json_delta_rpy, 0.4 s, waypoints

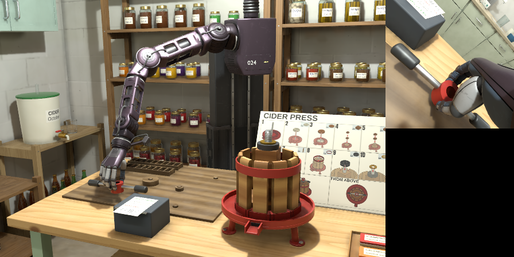R 357 -613 63, 0 0 -100, 78 -63 0, 34, tips 13 17 104, 18 64 105, 3 64 105, -11 57 102, -24 59 92. Base. Camera 1655 -744 526, -94 28 -22, 29 96 -2

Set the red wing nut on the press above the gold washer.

{"arm": {"position": {"x": 2.1, "y": 2.0, "z": 3.6}, "grip": 0.24, "thumb": {"thumb_x": -0.2, "thumb_y": 19.4, "thumb_z": -5.5}, "index": {"index_x": -0.1, "index_y": -13.2, "index_z": -2.7}, "middle": {"middle_x": 0.5, "middle_y": -9.3, "middle_z": -2.5}, "ring": {"ring_x": 0.0, "ring_y": -0.1, "ring_z": 0.0}, "little": {"little_x": 0.1, "little_y": -0.2, "little_z": 0.0}}, "base": {"forward": 0.0, "left": 0.1, "turn_left": 0.0}}
